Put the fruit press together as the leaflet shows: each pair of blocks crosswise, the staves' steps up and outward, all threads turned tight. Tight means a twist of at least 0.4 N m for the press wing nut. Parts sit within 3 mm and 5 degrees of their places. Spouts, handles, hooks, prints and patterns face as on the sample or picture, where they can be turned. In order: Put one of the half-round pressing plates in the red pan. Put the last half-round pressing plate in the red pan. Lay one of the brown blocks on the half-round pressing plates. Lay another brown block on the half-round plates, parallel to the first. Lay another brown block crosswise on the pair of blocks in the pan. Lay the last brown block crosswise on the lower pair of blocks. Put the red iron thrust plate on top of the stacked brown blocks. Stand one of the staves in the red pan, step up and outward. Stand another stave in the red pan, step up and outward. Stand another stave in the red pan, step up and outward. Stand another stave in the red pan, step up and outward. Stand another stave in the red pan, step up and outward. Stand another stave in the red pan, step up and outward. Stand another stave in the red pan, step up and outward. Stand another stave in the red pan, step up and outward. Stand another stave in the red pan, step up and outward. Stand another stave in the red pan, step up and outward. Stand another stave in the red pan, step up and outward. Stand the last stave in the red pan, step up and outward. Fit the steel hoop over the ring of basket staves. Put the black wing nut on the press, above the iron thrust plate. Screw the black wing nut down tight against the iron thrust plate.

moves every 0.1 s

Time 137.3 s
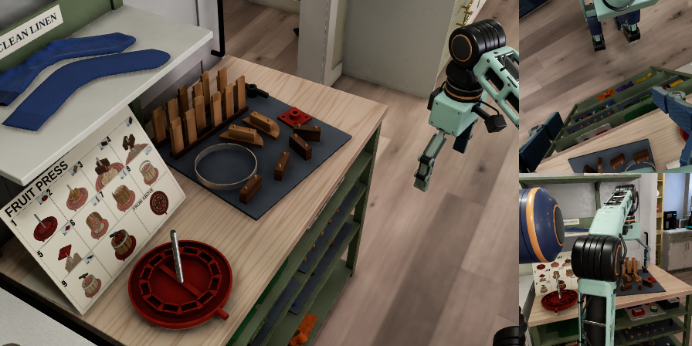C543 R585694459500600500431500427138e622659387

hold
R500498500
R500494500e500494500
R500488500e501486500
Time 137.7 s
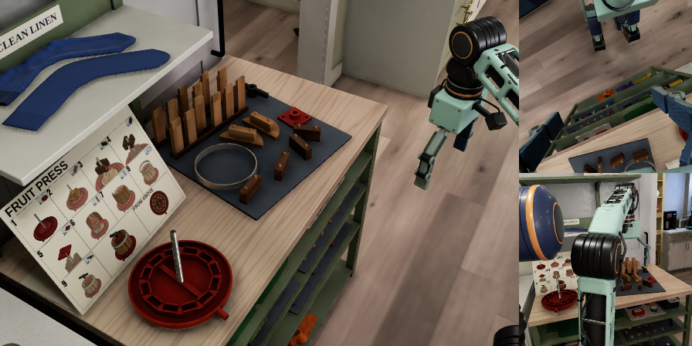C543 R585692459500600500431500427138e621658387

R500481500e501480500
R500477500e499479500
R500474500e497479501
R500475500e497479501
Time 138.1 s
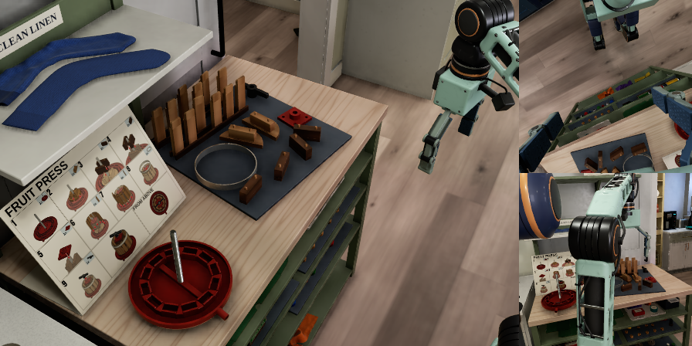C543 R585681459500600500431500427138e621649387

R500479500e499480500
R500482500e501480500
R500481500e501480500
R500480500e500480500
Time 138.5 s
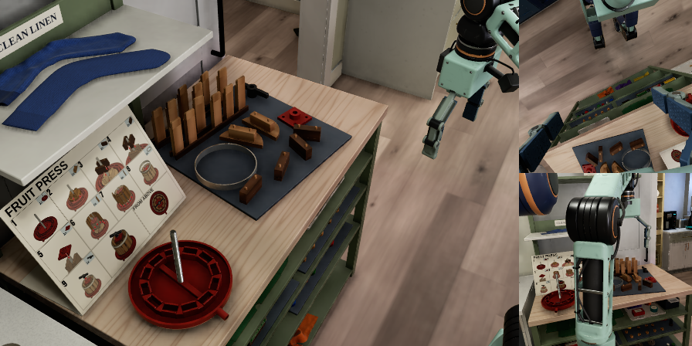C543 R585672459500600500431500427138e621640387

R500480500e500480500
R500480500e500479500
R500480500e500479500
R500480500e500480500
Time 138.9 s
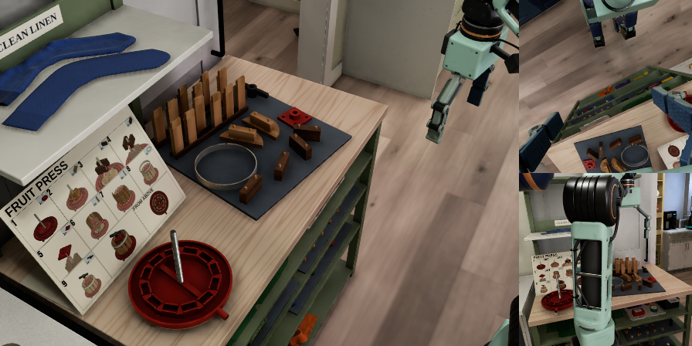C543 R585663459500600500431500427138e621631387

R500480500e500480500
R500481500e500480500
R500482500e501480500
R500486500e504480499
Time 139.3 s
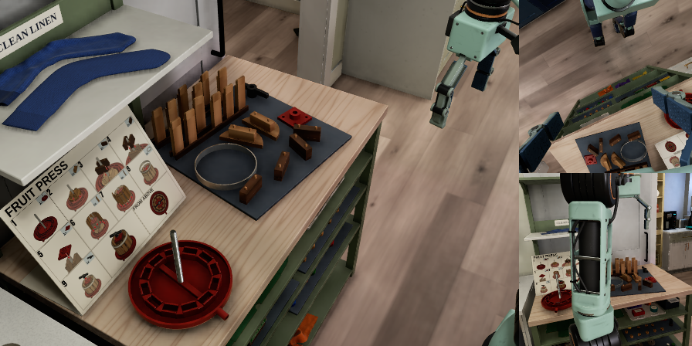C543 R585655459500600500431500427138e621622387

R500493500e503487499
hold
hold
hold
hold
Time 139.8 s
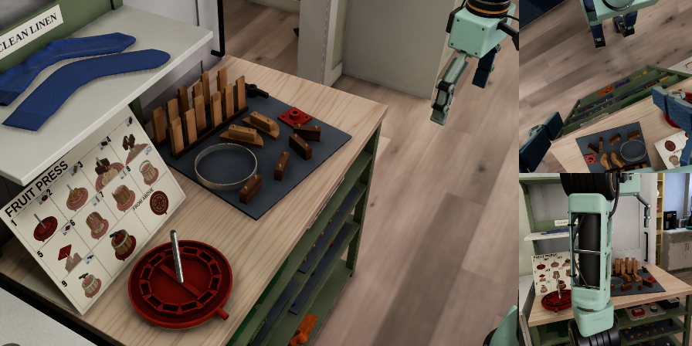C543 R585654459500600500431500427138e622619387

hold
B501499500
B502497502
B504494504
B507491506
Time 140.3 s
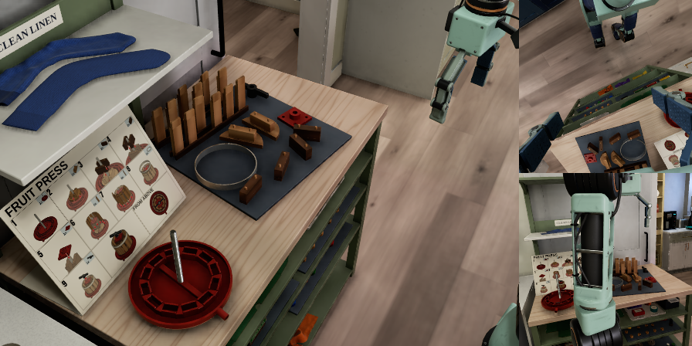C543 R585654461500600500432500427138e622619388

B509487508
R500500501 B511484510
B513481512
B516479514
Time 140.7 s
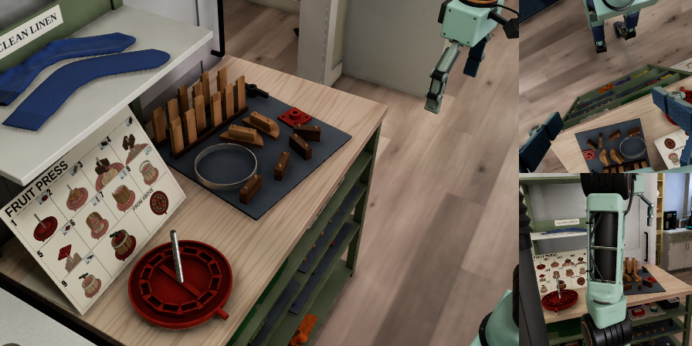C543 R584654467500600500434500425138e623619396

B518476516
B519474517
B521471518
B523469520
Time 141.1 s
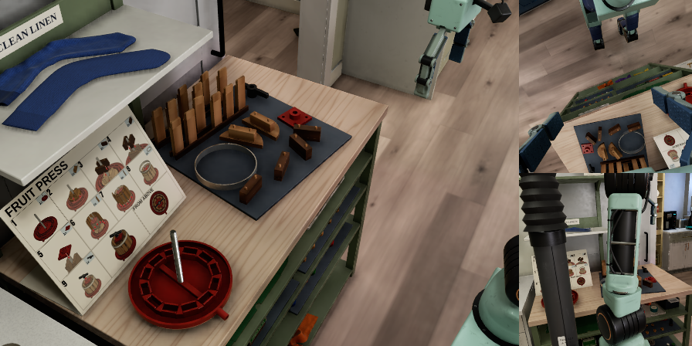C543 R580654481500600500439500421138e623619411

B524468522
B525467522
B525465522
B527463524
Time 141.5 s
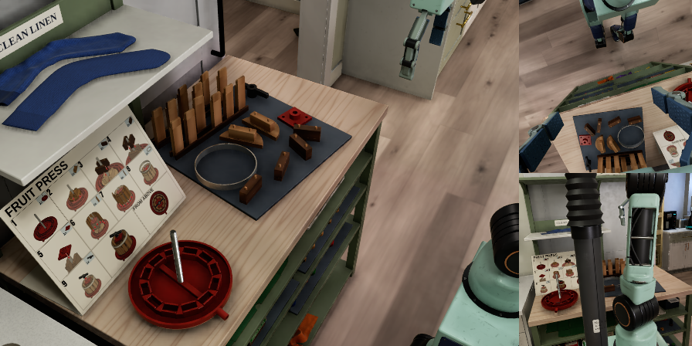C543 R575654497500600500444500417138e623619429

B528462525
B528463525
B528462525
B528462525
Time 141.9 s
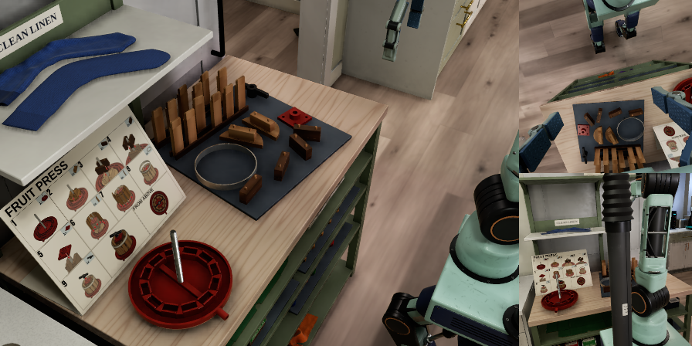C543 R568654513500600500451500413138e621619450

B528462525
B528463524
B527463523
B526464523
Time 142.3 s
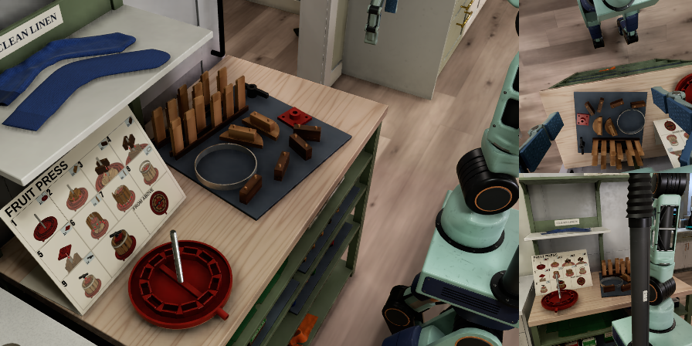C543 R561654528500600500457500410138e618619470

B525466522
B524468522
B523468521
B522470519
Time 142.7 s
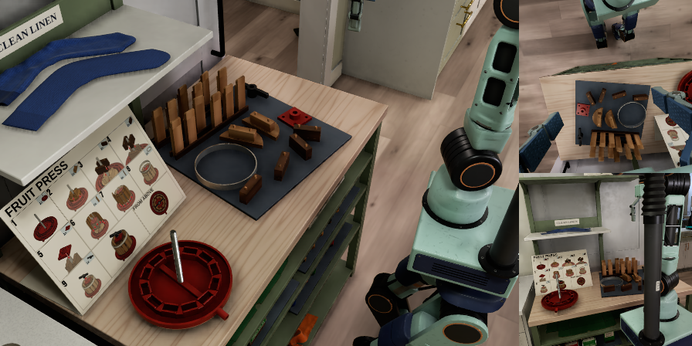C543 R553654542500600500463500407138e614619488

B520473517
B518476516
B516478515
B514480513
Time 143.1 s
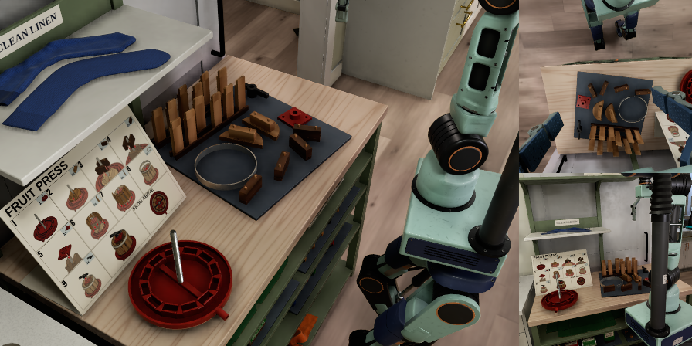C543 R546654553500600500468500405138e610619501

B512483511
B510487508
B508490507
B505493505
